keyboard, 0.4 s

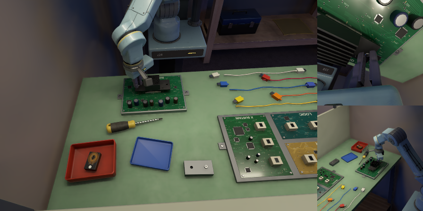R -97 518 502, 0 100 0, -68 0 -73, 9. Camera 570, -2 79 61, 100 3 0

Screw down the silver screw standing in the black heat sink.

> a2 f1 w4 e51 x9
